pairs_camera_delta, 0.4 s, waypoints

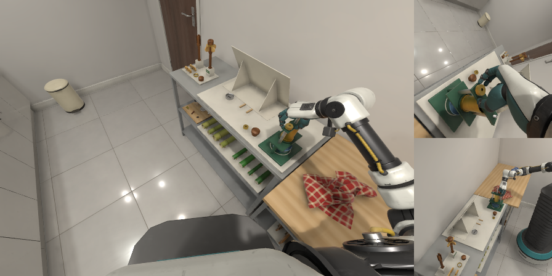R 337 -49 648, 14 43 89, -83 -44 34, 36, tips 9 22 124, 27 71 125, 6 75 125, -10 42 57, -22 41 52. Base. Camera 705, 0 -61 -79

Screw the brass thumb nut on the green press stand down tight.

position x=+0 y=+1 z=+1 rotation rx=+0.0 ry=+0.2 rz=+0.0 grip=+6 thumb thumb_x=+6 thumb_y=-3 thumb_z=+1 index index_x=-3 index_y=+5 index_z=+0 middle middle_x=+0 middle_y=+0 middle_z=+0 ring ring_x=+0 ring_y=-1 ring_z=+7 little little_x=+0 little_y=-2 little_z=+5 | base forward=+0 left=+0 turn_left=+0.0
